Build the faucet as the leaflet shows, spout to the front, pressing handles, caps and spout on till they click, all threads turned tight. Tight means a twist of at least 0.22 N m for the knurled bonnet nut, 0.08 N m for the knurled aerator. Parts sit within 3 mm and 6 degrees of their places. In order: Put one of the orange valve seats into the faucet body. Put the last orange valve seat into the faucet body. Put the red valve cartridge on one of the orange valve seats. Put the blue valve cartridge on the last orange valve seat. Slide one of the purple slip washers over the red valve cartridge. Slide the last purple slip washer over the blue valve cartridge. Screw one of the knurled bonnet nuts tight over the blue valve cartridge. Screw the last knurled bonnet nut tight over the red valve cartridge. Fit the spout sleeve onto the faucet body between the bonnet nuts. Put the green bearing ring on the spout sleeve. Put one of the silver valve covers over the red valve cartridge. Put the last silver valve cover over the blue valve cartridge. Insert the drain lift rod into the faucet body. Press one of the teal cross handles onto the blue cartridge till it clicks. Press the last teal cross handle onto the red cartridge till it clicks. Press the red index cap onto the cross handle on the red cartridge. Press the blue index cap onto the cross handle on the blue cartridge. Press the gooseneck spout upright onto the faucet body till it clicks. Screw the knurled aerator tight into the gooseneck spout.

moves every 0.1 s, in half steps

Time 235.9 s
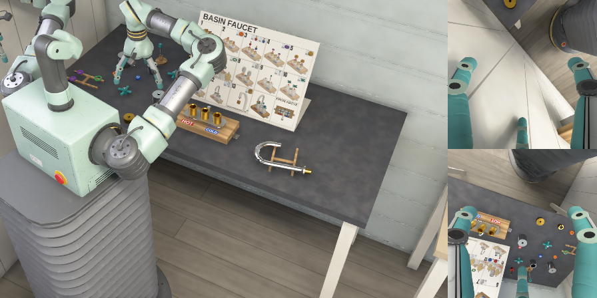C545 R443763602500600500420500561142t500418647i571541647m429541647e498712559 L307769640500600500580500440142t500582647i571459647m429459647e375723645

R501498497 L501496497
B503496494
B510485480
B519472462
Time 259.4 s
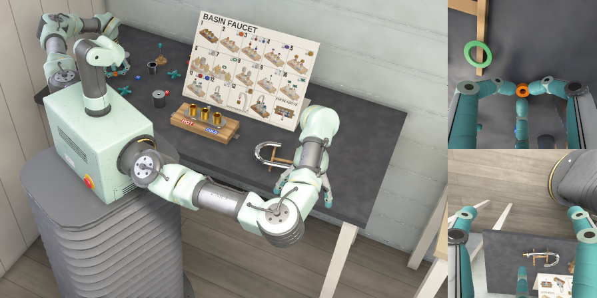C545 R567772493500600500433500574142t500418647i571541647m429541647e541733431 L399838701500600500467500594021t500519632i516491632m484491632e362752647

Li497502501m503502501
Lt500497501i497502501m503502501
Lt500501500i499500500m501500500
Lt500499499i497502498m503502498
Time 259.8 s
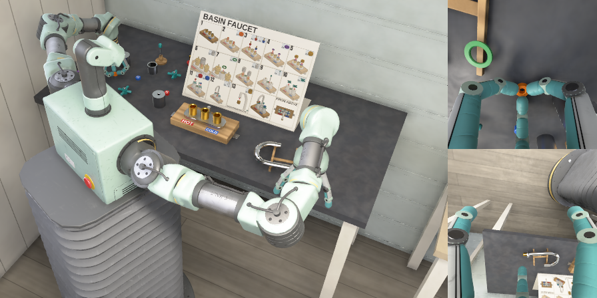C545 R567772493500600500433500574142t500418647i571541647m429541647e541733431 L399838701500600500467500594015t500516633i513493633m487493633e362752647

Lt500497498i494503496m505503496
Li495503496
hold
hold
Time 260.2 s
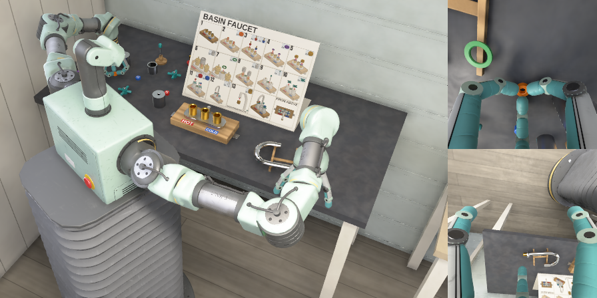C545 R567772493500600500433500574142t500418647i571541647m429541647e541733431 L399838701500600500467500594015t500516633i513493632m487493632e362752647

hold
hold
L502498496
hold
hold
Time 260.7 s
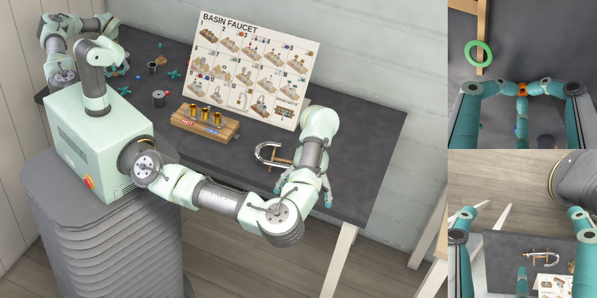C545 R567772493500600500433500574142t500418647i571541647m429541647e541733431 L399838701500600500467500594015t500516633i513493632m487493632e362752647

hold
hold
L497468497
L505442493
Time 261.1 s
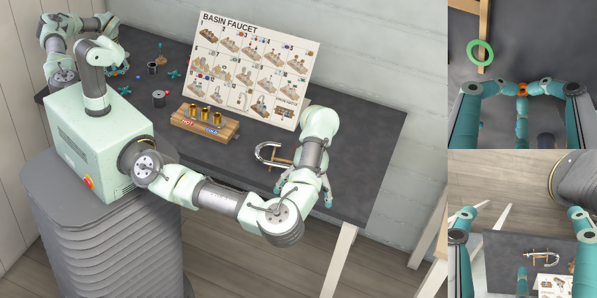C545 R567772493500600500433500574142t500418647i571541647m429541647e541733431 L399836701500600500467500594015t500516633i513493632m487493632e361752647

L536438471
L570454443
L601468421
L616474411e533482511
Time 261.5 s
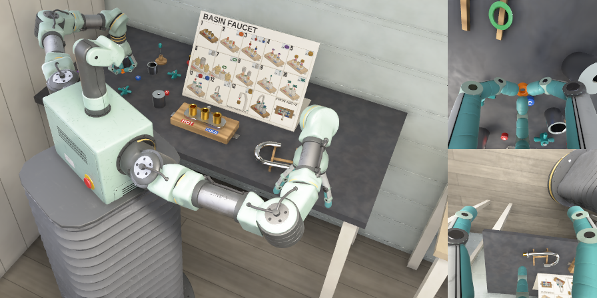C545 R567772493500600500433500574142t500418647i571541647m429541647e541733431 L412828691500600500467500594015t500516633i513493632m487493632e360748647

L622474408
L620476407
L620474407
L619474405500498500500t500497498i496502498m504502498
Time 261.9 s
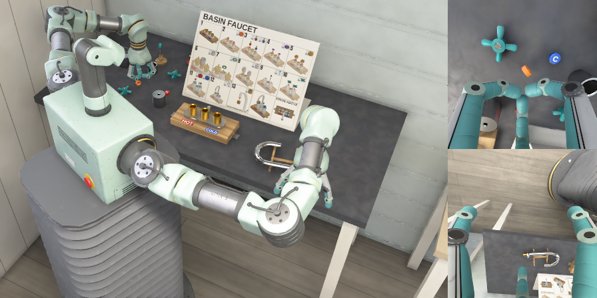C545 R567772493500600500433500574142t500418647i571541647m429541647e541733431 L433824676500600500467500594006t500513631i509495629m491495629e368746650

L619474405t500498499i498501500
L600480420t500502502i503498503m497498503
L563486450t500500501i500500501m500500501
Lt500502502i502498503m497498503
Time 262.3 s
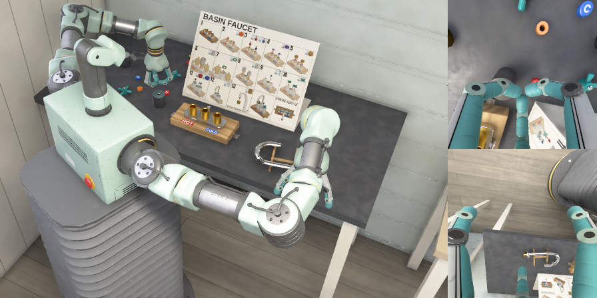C545 R568772493500600500433500574142t500418647i571541647m429541647e541733431 L448821664499600501466499594006t500513632i509495631m491495631e381744652

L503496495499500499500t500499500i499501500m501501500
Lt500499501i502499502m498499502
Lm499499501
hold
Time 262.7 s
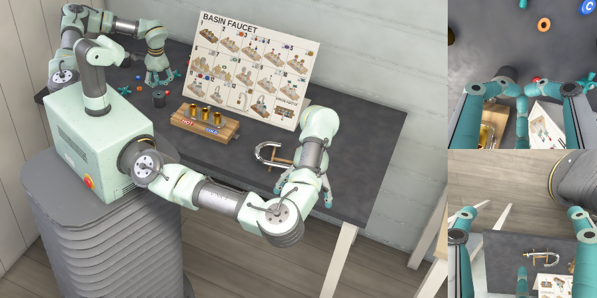C545 R567772493500600500433500574142t500418647i571541647m429541647e541733431 L448821664500600500466500594008t500512632i510494632m490494632e381744652

Lt500502500i502499500m498499500
L484498512500488500500t500510500i509495500m491495500
L461500529500470500500t500514500i512493500m488493500
L435502550500450500500
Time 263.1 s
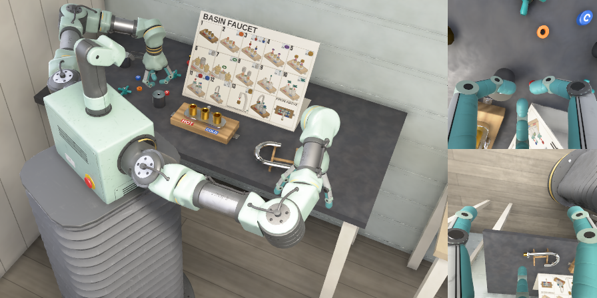C545 R568772493500600500433500574142t500418647i571541647m429541647e541733431 L445821666499600500457500590028t500523633i519489632m481489632e379745652

L415506564500436500500
L417504566501436499500
L430504554501446499500
L457500533501466499500
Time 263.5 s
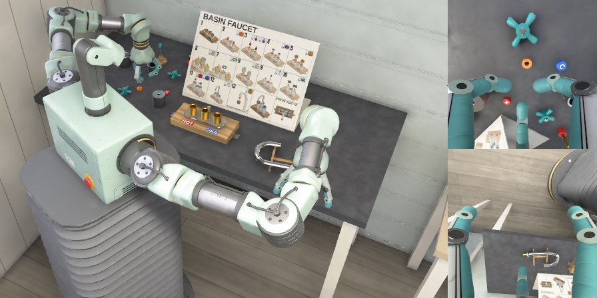C545 R567772493500600500433500574142t500418647i571541647m429541647e541733431 L432822677500600500428500570036t500526633i523487633m478487632e369747650

L479500516500482500500
L493498504
hold
hold
hold
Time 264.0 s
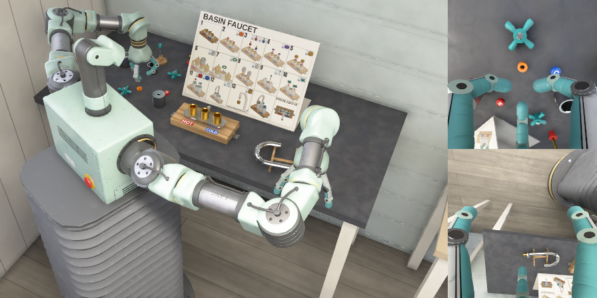C545 R568772493500600500433500574142t500418647i571541647m429541647e541733431 L431823678500600500425500566037t500526633i523487633m477487632e368747649

L486512494500502500500
L474526488
L474544488
L483552493t500496500i497502500m503502500
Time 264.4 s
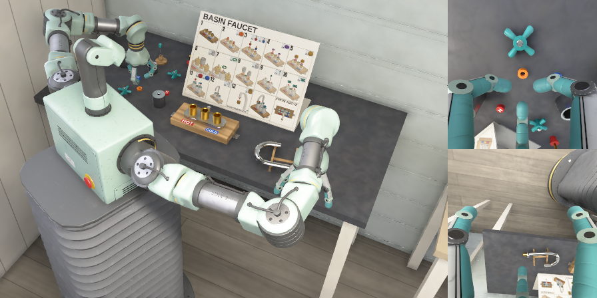C545 R567772493500600500433500574142t500418647i571541647m429541647e541733431 L428827677500600500425500566037t500526633i523487633m477487632e366748649

L493556498t500497499i497501499m502501499
L499552499t500497500i497501500m502501500
L499540499t500499499i498501499m502501499
L499528499t500497499i496502498m504502498
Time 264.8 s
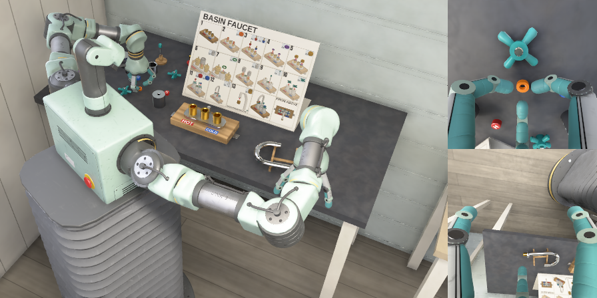C545 R567772493500600500433500574142t500418647i571541647m429541647e541733431 L427836677500600500425500567030t500523632i520488632m480488632e367752649

L499514499t500501500i499501500m501500500
Lt500499500i497502499m503502499
Lt500500501i500500501m500500501
Lt500497501i498501501m502501501
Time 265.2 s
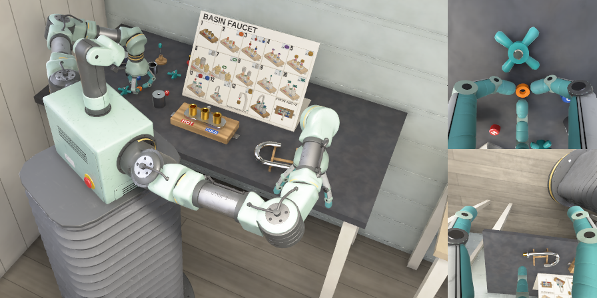C545 R567772493500600500433500574142t500418647i571541647m429541647e541733431 L427838677500600500425500567026t500522632i517490631m482490631e367753649

Lt500490500i497502501m507504501
Lt500495500m503502501
Lt500496500i496502500m504502500
Lt500497500i496502500m503502500
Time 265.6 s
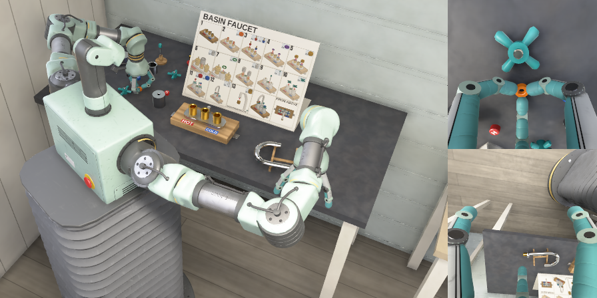C545 R567772493500600500433500574142t500418647i571541647m429541647e541733431 L427838677500600500425500567016t500515632i514492632m486492632e367753649

Lt500500499i499501499m501501499
Lt500499498i497502497m504502497
Lt500498498i495503496m505503496
Lt500497499m506503497
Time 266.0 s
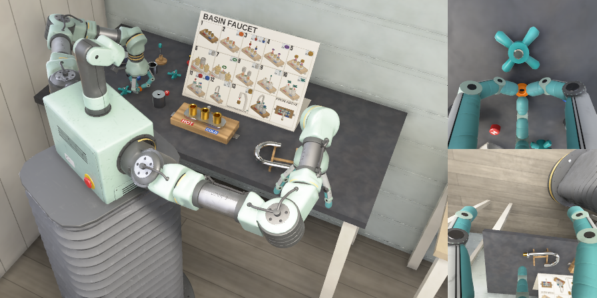C545 R567772493500600500433500574142t500418647i571541647m429541647e541733431 L427838677500600500425500567015t500515632i514493632m487493632e367753649

Li494502497
hold
Lt500497498
hold
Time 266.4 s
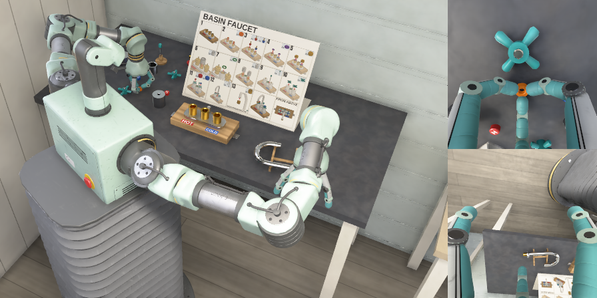C545 R567772493500600500433500574142t500418647i571541647m429541647e541733431 L427838677500600500425500567015t500515632i514493632m487493633e367753649

hold
L499470499
L503440495
L528418478501504499500e507466505
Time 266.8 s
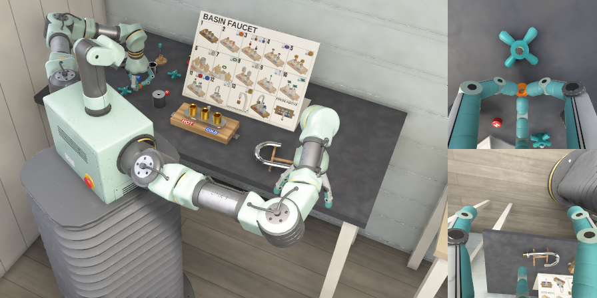C545 R567772493500600500433500574142t500418647i571541647m429541647e541733431 L428832676500600500425500567015t500515632i514493632m487493633e366752649

L558416454501508499500e531464508
L591432430500510500500e559466515
L613450416499512501500e587478519
L625464408499512501500
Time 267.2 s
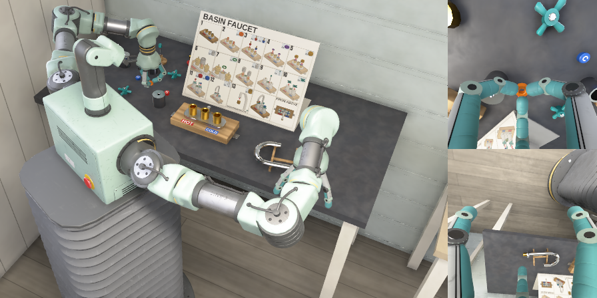C545 R567772493500600500433500574142t500418647i571541647m429541647e541733431 L443822665500600500430500571015t500515632i514493632m487493633e374746651

L629472404500514500500
L628476403500514500500
L626476401500514500500
L625474403500512500500
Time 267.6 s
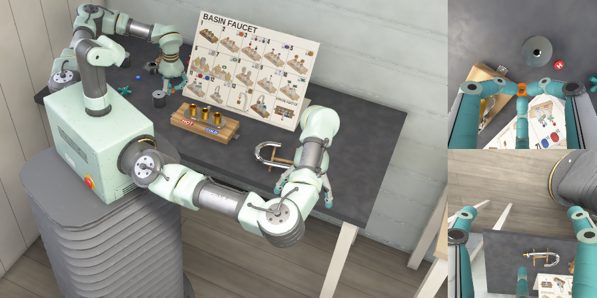C545 R568772493500600500433500574142t500418647i571541647m429541647e541733431 L465818649499600500436499576015t500515632i514493632m487493633e394744653

L626474404500512500500
L626474404499512499500e639484476
L628476403499514499500e641488466
L628476403499514499500e642486455
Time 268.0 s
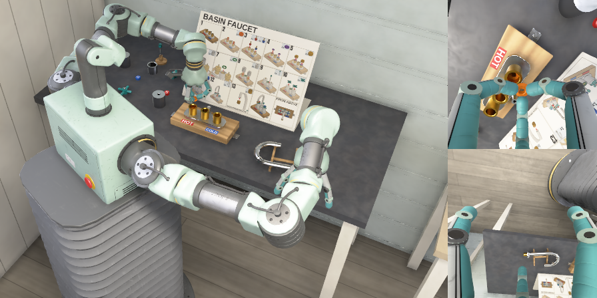C545 R568772493500600500433500574142t500418647i571541647m429541647e541733431 L488814633499600500442500581015t500515632i514493632m487493633e417742649

L623482407500514500500e635496447
L600494422501510499500
L573504443500508497500
L539506468m506503495
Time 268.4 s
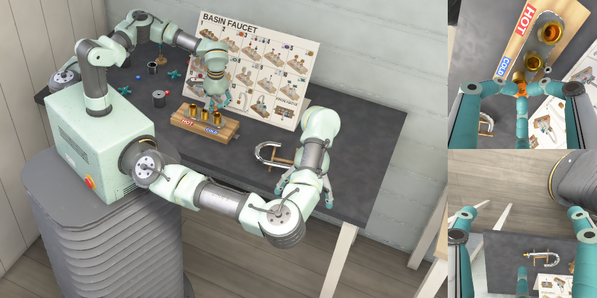C545 R568772492500600500433500574142t500418647i571541647m429541647e541733431 L505813620499600501446499584015t500515632i514493632m487493633e437742641

hold
hold
hold
L497498500
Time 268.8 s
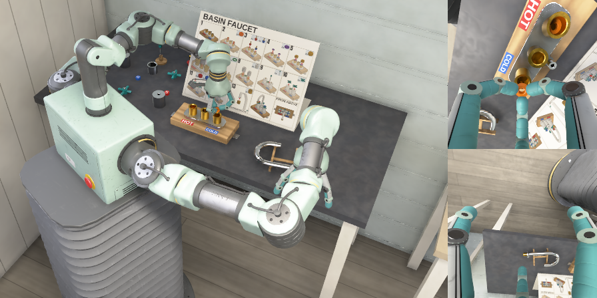C545 R567772493500600500433500574142t500418647i571541647m429541647e541733431 L506813619500600500447500585015t500515632i514493632m487493632e439742640

hold
hold
hold
L496498504
hold
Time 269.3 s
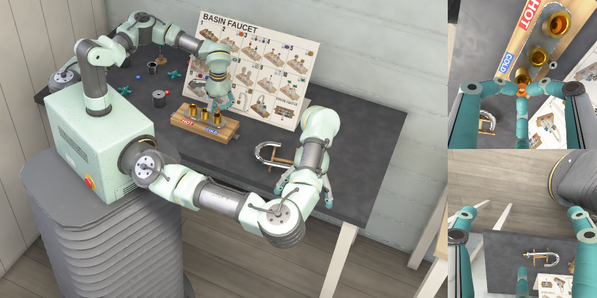C545 R568772493500600500433500574142t500418647i571541647m429541647e541733431 L506813619500600500447500585015t500515632i514493632m487493632e439743640

hold
hold
hold
L499506501
L500514500
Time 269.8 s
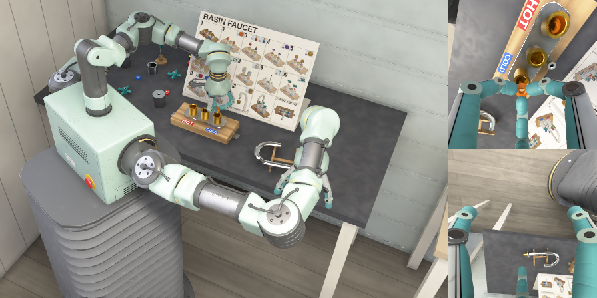C545 R568772493500600500433500574142t500418647i571541647m429541647e541733431 L506814619500600500447500585015t500515632i514493632m487492632e439743640

L500522500
L497524500
L497522500t500497499i493501496m506503496
L497516500500500500500
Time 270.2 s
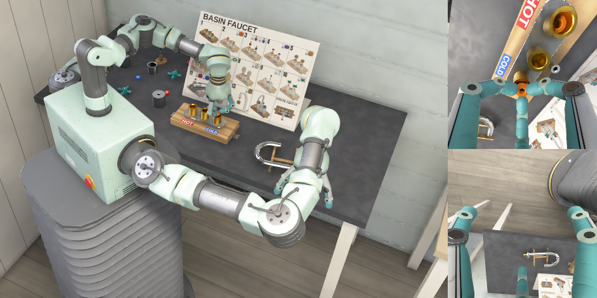C545 R568772493500600500433500574142t500418647i571541647m429541647e541733431 L506818620500600500447500585015t500515633i513492632m487493632e440745640

hold
hold
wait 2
Lt500498499i497502499m503502499
Lt500500499i499500500m501500500
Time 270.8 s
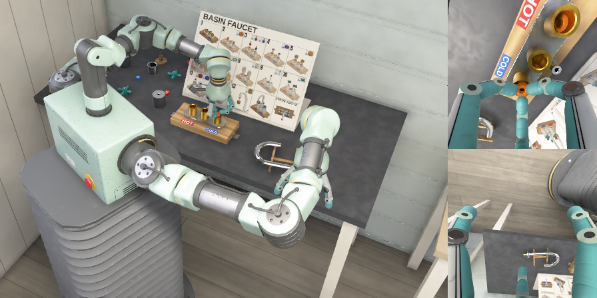C545 R568772493500600500433500574142t500418647i571541647m429541647e541733431 L506819619500600500447500585014t500515633i513491632m487493632e440746640

Lt500502500i501499500m499499500
Lt500503500i503498500m497498500
Lt500505501i504498500m496498500
Lt500506500i505498500m494497500
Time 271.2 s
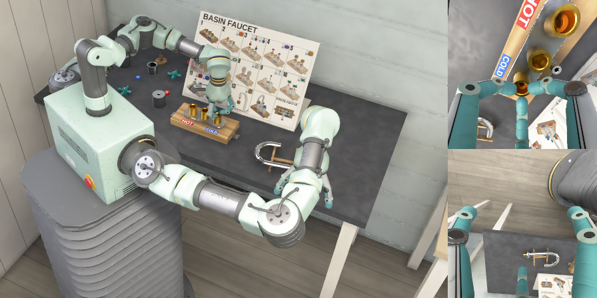C545 R568772493500600500433500574142t500418647i571541647m429541647e541733431 L506819619500600500447500585020t500518633i515490633m485491632e440746640

hold
Li503499500
hold
hold
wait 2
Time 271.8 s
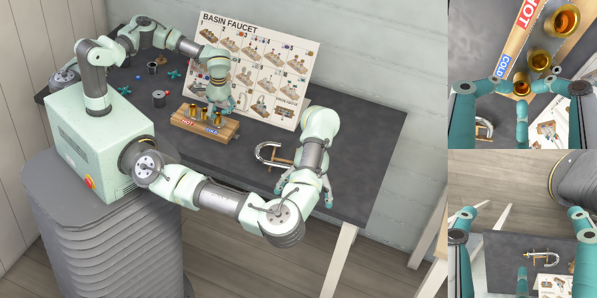C545 R568772493500600500433500574142t500418647i571541647m429541647e541733431 L506819619500600500447500585029t500523633i519488633m481489632e440746640

L497458500t500506500i506497500m494497501
L493424504
L478414520500500500500m495497500
L457434538t500502500i502499500
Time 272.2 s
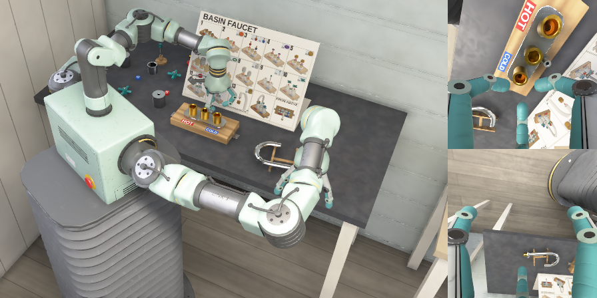C545 R568772493500600500433500574142t500418647i571541647m429541647e541733431 L505809621500600500447500585041t500528633i525486633m475486633e438740641

L452458548
L458472543
L474484525
hold
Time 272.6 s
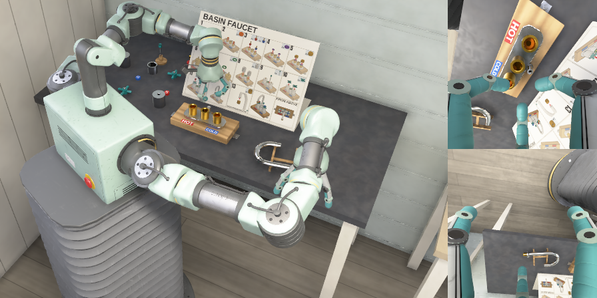C545 R567772493500600500433500574142t500418647i571541647m429541647e541733431 L499804628500600500447500585042t500529633i525486633m475486632e431737644

hold
hold
hold
hold
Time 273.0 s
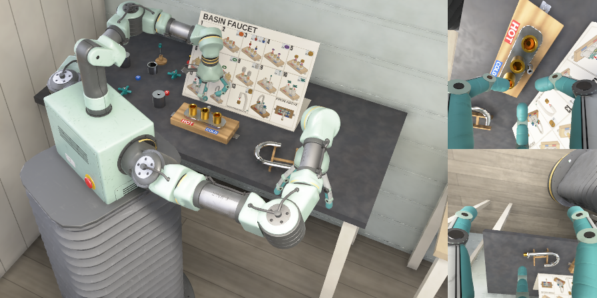C545 R568772493500600500433500574142t500418647i571541647m429541647e541733431 L499804628500600500447500585042t500529633i525486633m475486632e430736644

B503504495
B510513482
B519526465
B527535453
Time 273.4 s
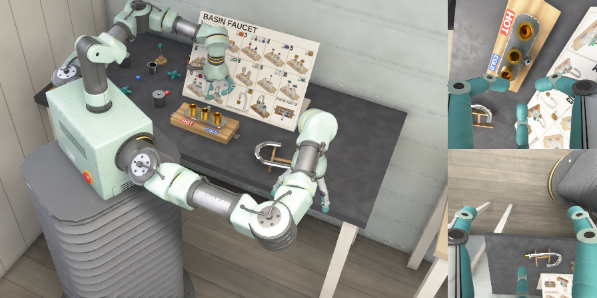C545 R565773490500600500439499579142t500418647i571541647m429541647e536733432 L506804630500600501453499588042t500529633i525486633m475486632e436737650

B530539448
B528535453
B520526466
L497490485 B509512484
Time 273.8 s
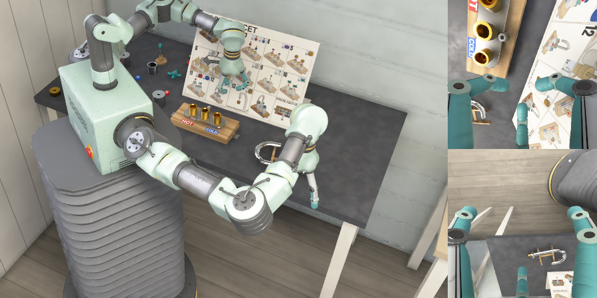C545 R561772494500600499449501586142t500418647i571541647m429541647e523733435 L519805639500600499464501593042t500529633i525486633m475486632e454736665

hold
hold
hold
hold
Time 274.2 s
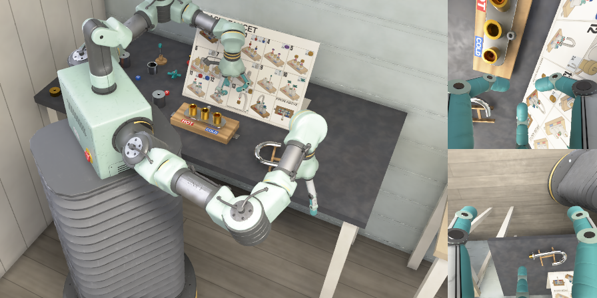C545 R560772489500600501449499586142t500418647i571541647m429541647e522734435 L518803635500600501464499593042t500529633i525486633m475486632e454736666

hold
hold
hold
hold
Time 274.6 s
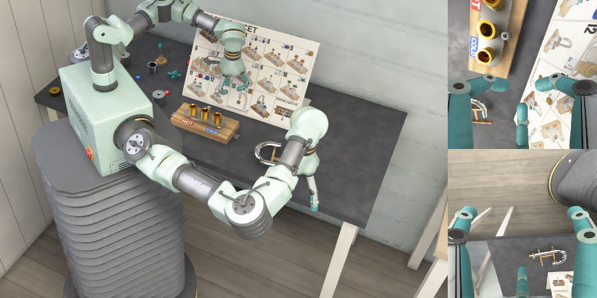C545 R561772492500600500449500586142t500418647i571541647m429541647e522733435 L518804637500600500464500593042t500529633i525486633m475486632e454736666

hold
hold
hold
hold
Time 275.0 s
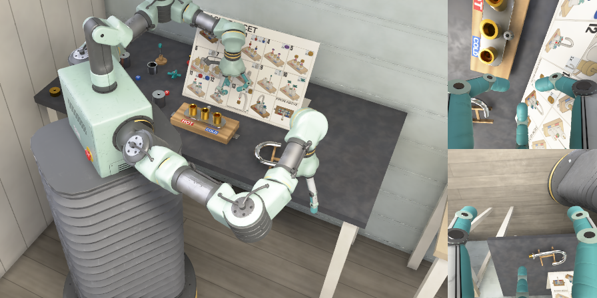C545 R560772491500600500449500586142t500418647i571541647m429541647e522733435 L518804636500600500464500593042t500529633i525486633m475486632e454736666

L465500516500496500500
L431500530500492500500
L391500547500486500500
L367500559500484500500
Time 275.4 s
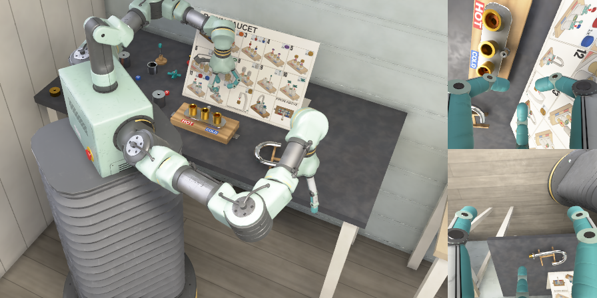C545 R560772491500600500449500586142t500418647i571541647m429541647e522733435 L507805642500600500459500591042t500529633i525486633m475486632e446736671

L354502565500482500500
L352502568500480500500
L353504566500480500500
R498498499 L353504566500480500500
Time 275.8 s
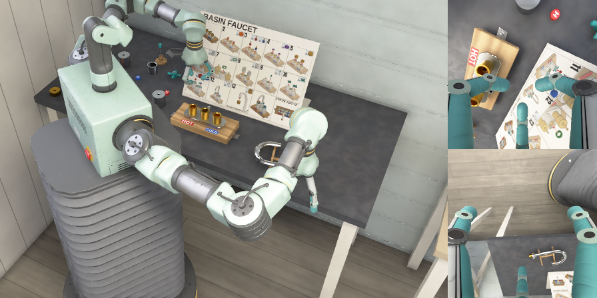C545 R560772491500600500449500586142t500418647i571541647m429541647e522733435 L482805654500600500449500586042t500529633i525486633m475486632e421738681

L352504565499482502500
L350502567499482502500
L352502568499482502500
L358504573500480500500
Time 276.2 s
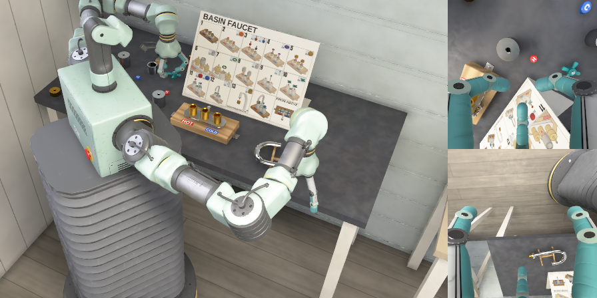C545 R560772491500600500449500586142t500418647i571541647m429541647e522733435 L457806665500600500440500580042t500529633i525486633m475486632e391741682

L388506593500480500500
L428506616502480501500
L489504633502482501500e497494498
L541504634502482501500e557482514
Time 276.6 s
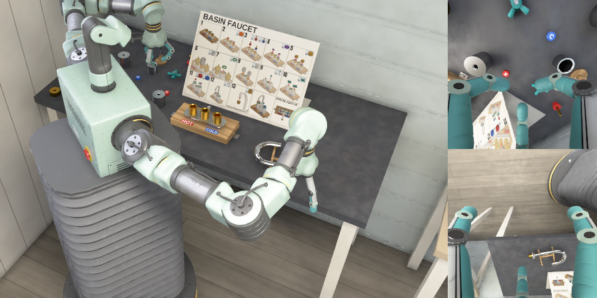C545 R560772491500600500449500586142t500418647i571541647m429541647e522733435 L446807685500600499431501572042t500529633i525486633m475486632e375745679

L577504632502482501500e597478521
L593504629502480501500
L594504627500480500500
L593508625501480498500
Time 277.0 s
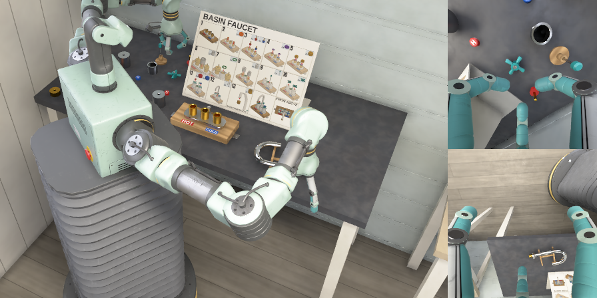C545 R560772491500600500449500586142t500418647i571541647m429541647e522733435 L461809708500600499423500564042t500529633i525486633m475486632e393741682

L585524613501482498500
L577544600503484500500
L560558573503488500500
L539566545
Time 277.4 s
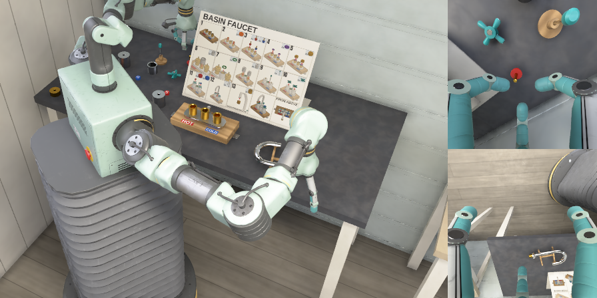C545 R560772491500600500449500586142t500418647i571541647m429541647e522733435 L474816724499600499418500557042t500529633i525486633m475486632e417745682

L518554519
L505532506
hold
hold
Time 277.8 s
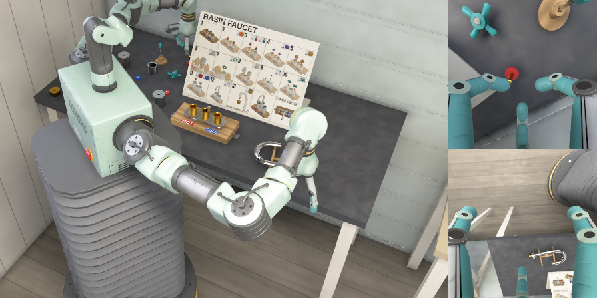C545 R560772491500600500449500586142t500418647i571541647m429541647e522733435 L475822726500600500417500556042t500529633i525486633m475486632e422750681

L500498497
hold
hold
hold
L498496496
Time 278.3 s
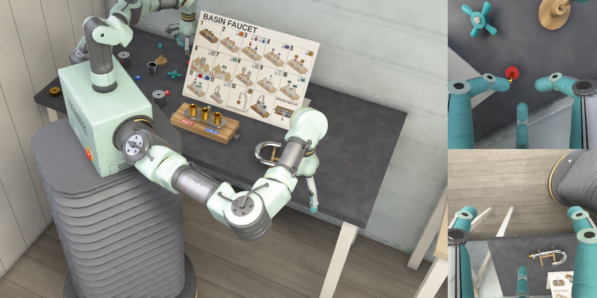C545 R560772491500600500449500586142t500418647i571541647m429541647e522733435 L476822726500600500417500556042t500529633i525486633m475486632e422750681

L498496496
hold
hold
L503512482
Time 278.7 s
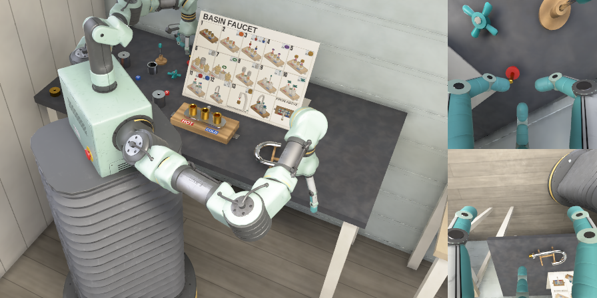C545 R560772491500600500449500586142t500418647i571541647m429541647e522733435 L476822726500600500417500556042t500529633i525486633m475486632e422750681

L506526469
L506544466
L502552474t500498500i499500500
L499554484t500496499i496502499m503502499
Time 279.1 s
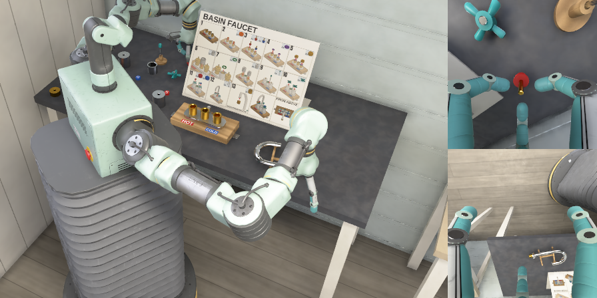C545 R560772491500600500449500586142t500418647i571541647m429541647e522733435 L477830721500600500417500556041t500528633i525486633m475486632e421752681

L499550492t500499500i499501500m502501500
L498540496
L498528499
L498514499
